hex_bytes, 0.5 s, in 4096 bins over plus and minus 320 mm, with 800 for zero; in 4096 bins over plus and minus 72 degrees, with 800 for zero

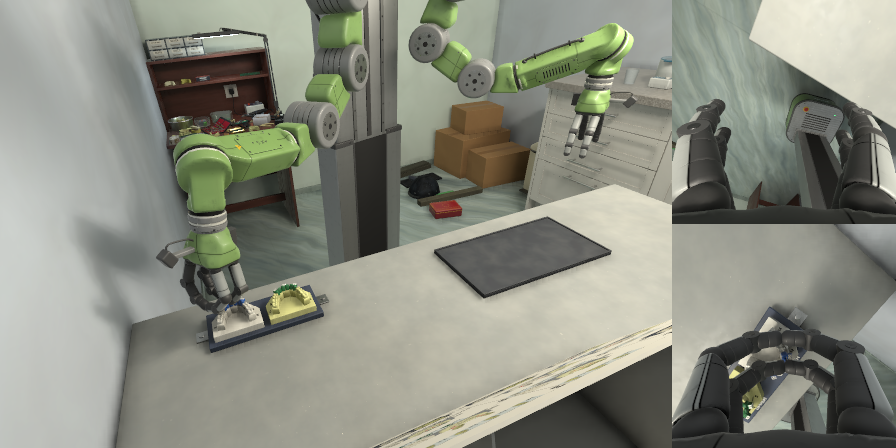R -247 442 497, -11 98 -17, -84 0 54, 0, tips 18 -8 130, 18 5 131, -18 7 131, -18 -6 130. L 660 382 1009, 0 100 0, -66 0 -75, 126, tips 18 74 147, 18 -74 147, -18 -74 147, -18 74 147. Base. Camera 504, -4 50 86, 100 7 0

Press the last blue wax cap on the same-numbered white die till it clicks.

78D80C7E0728800C15FFF8008008008008008008008068048008008008007FD800800800800000800800800800800800800800800800800800800800800
